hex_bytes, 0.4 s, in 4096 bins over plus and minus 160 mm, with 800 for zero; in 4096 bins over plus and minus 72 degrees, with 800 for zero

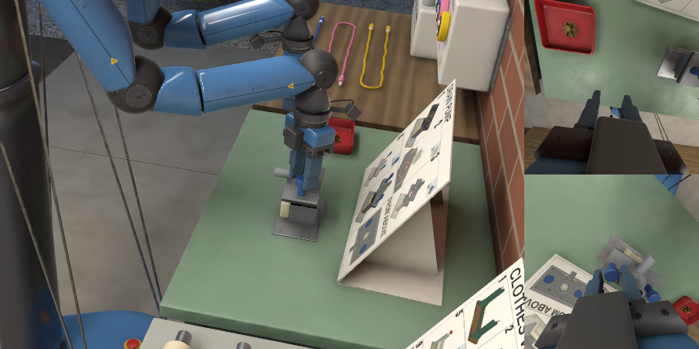R 138 744 1176, 0 100 0, -56 0 83, 34. L 120 720 1456, 0 100 -1, -19 -1 -98, 40. Base. Camera 1717, 4 53 84, 100 -8 0

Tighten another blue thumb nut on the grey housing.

7FB7FA7FE804800271947800800800800800800924800800800
